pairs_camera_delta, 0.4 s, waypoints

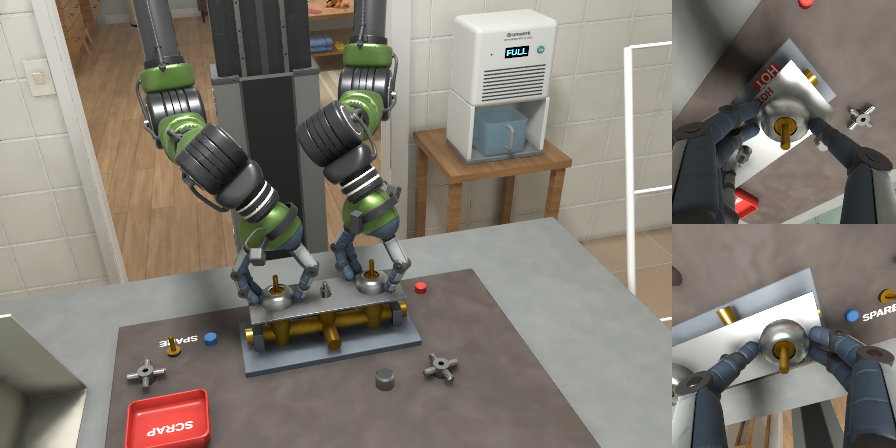R -90 104 953, 3 85 52, -100 0 7, 51, tips 0 -35 145, 12 34 147, -12 34 146. L 54 82 978, 3 85 53, 80 29 -52, 52, tips 0 35 145, 12 -34 146, -12 -33 146. Base. Camera 693, -4 -86 -51

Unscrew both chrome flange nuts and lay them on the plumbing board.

R: position x=+1 y=+0 z=-1 rotation rx=+1.4 ry=+39.5 rz=+23.4 grip=-7 thumb thumb_x=+0 thumb_y=+4 thumb_z=+0 index index_x=+0 index_y=-4 index_z=+0 middle middle_x=+0 middle_y=-4 middle_z=+0 | L: position x=+1 y=+0 z=-1 rotation rx=+0.8 ry=+39.2 rz=+23.9 grip=-7 thumb thumb_x=+0 thumb_y=-4 thumb_z=+0 index index_x=+0 index_y=+4 index_z=+0 middle middle_x=+0 middle_y=+4 middle_z=+0 | base forward=+0 left=+0 turn_left=+0.0
